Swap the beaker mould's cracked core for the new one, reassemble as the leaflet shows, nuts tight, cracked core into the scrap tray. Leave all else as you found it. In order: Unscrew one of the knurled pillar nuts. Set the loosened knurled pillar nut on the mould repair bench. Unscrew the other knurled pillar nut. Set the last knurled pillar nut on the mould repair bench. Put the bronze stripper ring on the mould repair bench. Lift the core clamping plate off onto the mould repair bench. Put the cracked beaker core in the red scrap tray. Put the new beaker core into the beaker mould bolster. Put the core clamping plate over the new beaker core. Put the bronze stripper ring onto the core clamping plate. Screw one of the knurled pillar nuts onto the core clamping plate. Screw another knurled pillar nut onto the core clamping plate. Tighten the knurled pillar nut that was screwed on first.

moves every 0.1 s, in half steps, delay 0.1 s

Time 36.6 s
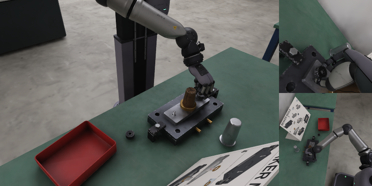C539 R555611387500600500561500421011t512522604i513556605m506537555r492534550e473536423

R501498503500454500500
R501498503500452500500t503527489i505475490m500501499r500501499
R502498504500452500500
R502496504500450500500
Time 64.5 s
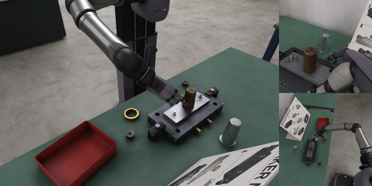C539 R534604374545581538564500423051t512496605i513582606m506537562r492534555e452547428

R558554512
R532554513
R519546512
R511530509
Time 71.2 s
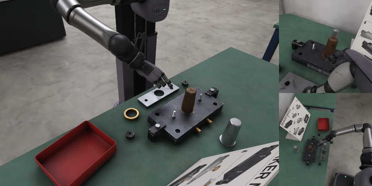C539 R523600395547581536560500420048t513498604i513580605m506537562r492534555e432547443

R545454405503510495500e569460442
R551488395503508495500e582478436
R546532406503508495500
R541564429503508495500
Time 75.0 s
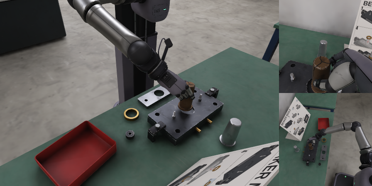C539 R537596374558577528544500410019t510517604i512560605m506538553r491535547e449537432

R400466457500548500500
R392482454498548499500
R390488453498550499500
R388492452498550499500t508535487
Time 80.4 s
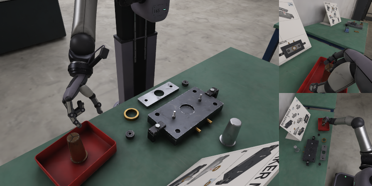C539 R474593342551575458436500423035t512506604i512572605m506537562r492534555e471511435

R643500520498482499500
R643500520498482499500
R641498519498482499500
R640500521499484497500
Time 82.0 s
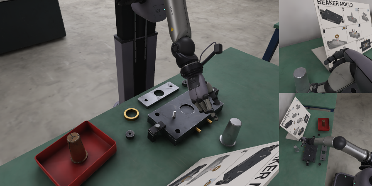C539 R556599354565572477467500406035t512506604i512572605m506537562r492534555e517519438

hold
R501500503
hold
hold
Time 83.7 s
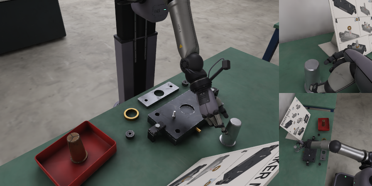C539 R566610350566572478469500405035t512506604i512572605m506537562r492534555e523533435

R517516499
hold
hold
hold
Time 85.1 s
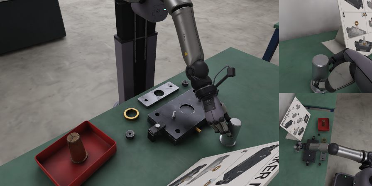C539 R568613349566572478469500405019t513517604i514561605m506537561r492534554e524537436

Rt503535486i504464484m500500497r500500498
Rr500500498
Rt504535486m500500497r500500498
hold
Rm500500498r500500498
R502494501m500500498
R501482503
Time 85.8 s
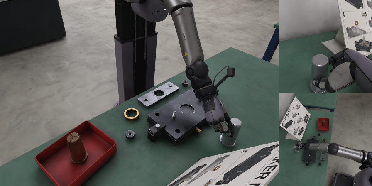C539 R568613349566572478469500405019t513518604i514561605m506537555r492534549e524536435

R497466505500496500500m500500498r500501498
R485452512500486500500
R472438523498472499500
R464434532498462499500t509535486i505465484m500501499r500501499
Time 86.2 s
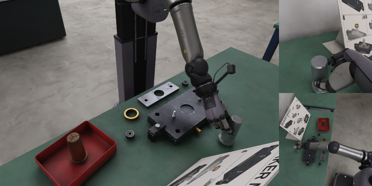C539 R567609351566573483474500403018t509518604i514560605m506537553r492535548e518530434

R460432539499454497500
R457440544499452497500
R453452549499450497500
R450468554499450497500
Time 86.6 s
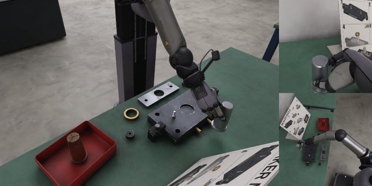C539 R560601358569573501499501400019t512517604i512560605m506538552r492536547e493523427

R448480557498450499500
R443484554497452498500
R436482550497454498500
R428482547497454498500
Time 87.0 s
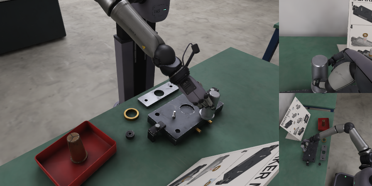C539 R552600367567572519526502404019t512517604i512560605m506538552r492536547e464539425

R430484548497454498500
R442492544497458498500
R461500537498464499500
R478502524499476497500
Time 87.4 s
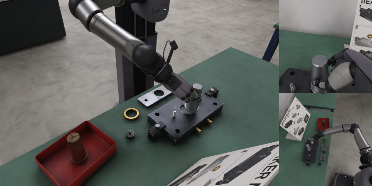C539 R542600374561572533548500412019t512517604i512560605m506538552r492536547e451550429

hold
R496496507
R498494503500498500500
hold
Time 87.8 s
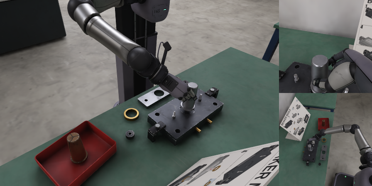C539 R541601376559572536553500415019t512517604i512560605m506538552r492536547e450552429

hold
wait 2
R500492504
R501492506
hold
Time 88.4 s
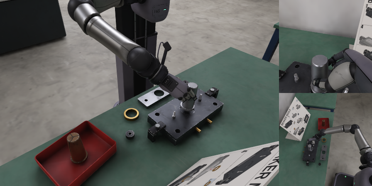C539 R541601376559572537553500415019t512517604i512560605m506538552r492536547e450552429

R500494504
R500494504
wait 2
R500500504507500504500
R500508504512500507500
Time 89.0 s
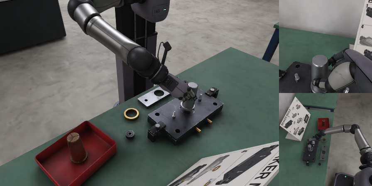C539 R541601376559572537553500415019t512517604i512560605m506538552r492536547e450552429

R501512503515500509500
R502510501512500507500
R501506498509500505500
R501502498
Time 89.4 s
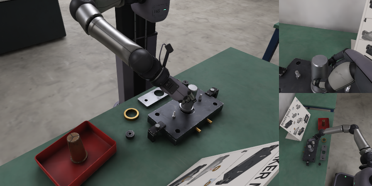C539 R541604376556572542553509415019t512517604i512560605m506538552r492536547e453551428

R502498497
R505496496498500499500
R506496494497500498500
R506496494495500497500
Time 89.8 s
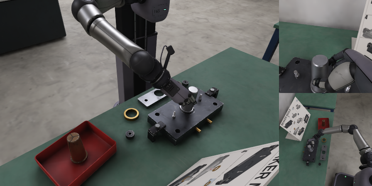C539 R542605375555571543553510416019t513517604i512560605m506538552r492536547e454552427

R502494501490500494500
R499494506486500492500
R494494510486502492500
R493498512488502493500
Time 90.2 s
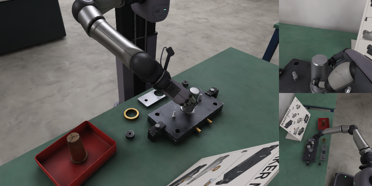C539 R542605375557572540553504415019t514517604i512560605m506538552r492536547e453553428

R494502510
R495504509
R497502505500500500500
hold
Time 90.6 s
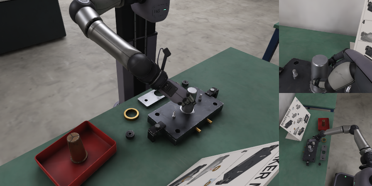C539 R541606376560572536552499415019t513517604i512560605m506538552r492536547e451554429

R500498504
hold
hold
R501500506t502520495i503481495
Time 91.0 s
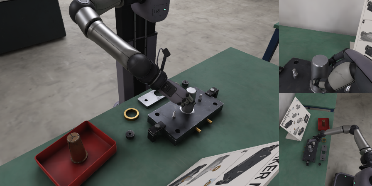C539 R541606376559572536552500415019t513517604i512560605m506538552r492536547e451554429

R502498504t501500500i500499500
Rt500498500i500501500
Rt500497500i500502500
Rt500497500i500503500
R497498501t501493500i501507500m500499502r500499502
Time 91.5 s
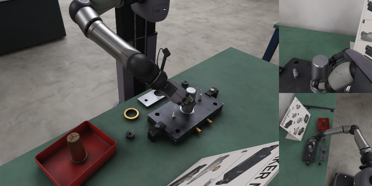C539 R541606376559572537552500415024t513514605i512563605m506538552r492536547e451554429

R482490491t500487499i501516499m500499505r500499504
R464478482t500483500i501519500r500499505
R456456487499498502500t499488500i500512500m500500505r500499505
R457436501497496505500t500494500m499500505r500499504
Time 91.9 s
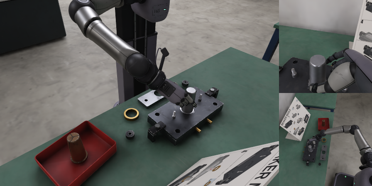C539 R538604374559572537553500415047t513499605i512581606m506537557r492535551e449553430

R459422529494494506500r500499503
R458422556493492507500m500500503r500500502
R452444585495490509500
R447476604494490510500
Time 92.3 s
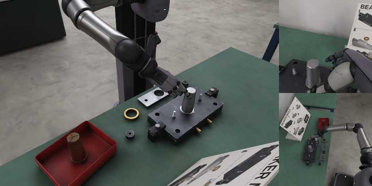C539 R531593379556575536555499417050t513496605i512582605m505537562r492534555e440549436

R449518602494490510500
R456554590494490510500
R465588575495490509500
R474608561495490509500
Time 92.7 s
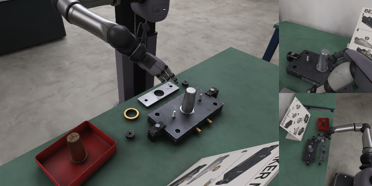C539 R522596394549579536560499420050t513496605i512582605m506537562r492534555e430551446

R480604547495490509500
R485586535496492507500
R489554521
R495528511
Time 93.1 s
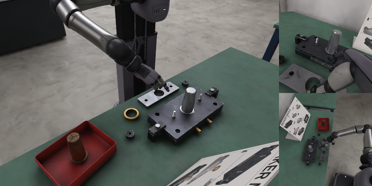C539 R518612401544582536563500423050t513496605i512582605m506537562r492534555e429553447

hold
hold
hold
hold
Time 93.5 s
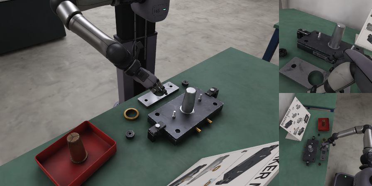C539 R518615402544582536564500423050t513496605i512582605m506537562r492534555e429553447

hold
hold
R503498499
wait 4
R505518503499498502500
R507534507
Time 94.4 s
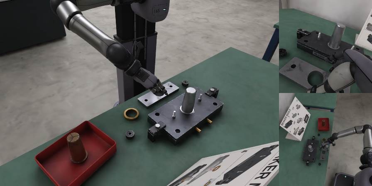C539 R518615402544582536564500423050t513496605i512582605m506537562r492534555e429553447

R509546508
R509546508
R507532507
R504518505
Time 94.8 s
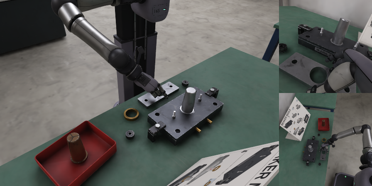C539 R519622403543583537565500424050t513496605i512582605m506537562r492534555e431554444

hold
hold
hold
hold
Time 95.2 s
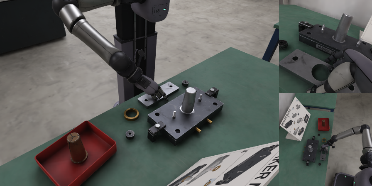C539 R519623403543583536565500424050t513496605i512582605m506537562r492534555e432554444

Rt500508500i501492500
Rt500512500i501489500
Rt500511500i500490500
Rt500510500i500490500
Rt500504500i500495500
Rt501518498i502481498m500500498r500500498
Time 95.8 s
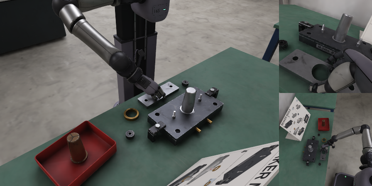C539 R519623403543583536565500424035t513507605i513571605m506537560r492534554e432554444

Rt502532494i503469493m500500497
Rt502535492i503465491r500500497
Rt502537491i503464490m500500497
Rt503537491i504464490r500500498
R500498500m500500497r500500498
R500498500500500500500r500500498
R502498501
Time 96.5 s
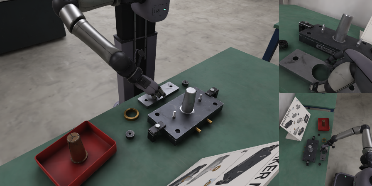C539 R519623403543583536565500424034t513507605i514571606m506537557r492534551e432554444

Rm500500498r500500498
hold
R502494501
R504480500m500501498r500501498
R506462499
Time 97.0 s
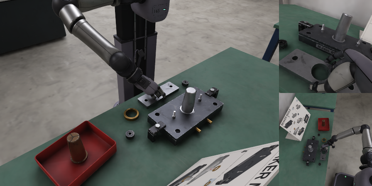C539 R519623403543583537565501424034t513507605i515571606m506537554r492534548e432554444

R512436488
R520412479
R525390471t508536491r500501500
R531378465
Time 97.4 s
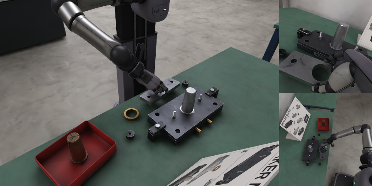C539 R522612400543583537565500424034t508508605i516571606m506538553r492535547e431552444

R534376460t510536490
R536380457e524482473
R544398447e538484462
R552422438e556480452
